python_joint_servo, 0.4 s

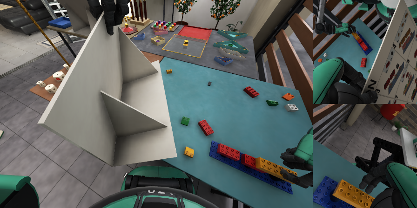R joints 73 110 -73 133 118 -101 -130, 208 -370 875, 0 -1 -100, -90 44 0, 37, tips 15 18 124, 23 71 125, 7 71 125, -10 42 57, -22 41 51. L joints 113 39 -62 95 128 -107 -45, 399 108 1151, 8 15 -99, 47 87 17, 0, tips 25 -41 124, 23 -54 127, 5 -43 120, -10 -43 56, -22 -42 51. Torso joints 190. Base. Head 3 44. Camera 162 5 1224, 57 4 -82, 5 -100 -1
right.servo_j([1.275, 1.919, -1.273, 2.315, 2.066, -1.764, -2.271])
right.gripper.move(0.037)
right.move_thumb(0.015, 0.018, 0.124)
right.move_index(0.023, 0.071, 0.125)
right.move_middle(0.007, 0.071, 0.125)
right.move_ring(-0.010, 0.042, 0.057)
right.move_little(-0.022, 0.041, 0.051)
left.servo_j([1.980, 0.684, -1.075, 1.658, 2.236, -1.865, -0.786])
left.gripper.move(0.000)
left.move_thumb(0.025, -0.041, 0.124)
left.move_index(0.023, -0.054, 0.127)
left.move_middle(0.005, -0.043, 0.120)
left.move_ring(-0.010, -0.043, 0.056)
left.move_little(-0.022, -0.042, 0.051)
torso.move(0.190)
base.move(0.000, 0.000, 0.000)
head.move(0.052, 0.768)

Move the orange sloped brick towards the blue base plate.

right.servo_j([1.281, 1.835, -1.234, 1.981, 2.188, -1.718, -2.131])
right.gripper.move(0.060)
right.move_thumb(0.015, 0.009, 0.124)
right.move_index(0.023, 0.084, 0.126)
right.move_middle(0.007, 0.084, 0.125)
right.move_ring(-0.010, 0.040, 0.064)
right.move_little(-0.021, 0.040, 0.058)
left.servo_j([1.981, 0.684, -1.074, 1.658, 2.238, -1.866, -0.785])
left.move_thumb(0.008, -0.067, 0.111)
left.move_index(0.021, -0.040, 0.122)
left.move_middle(0.004, -0.034, 0.113)
left.move_little(-0.021, -0.041, 0.052)
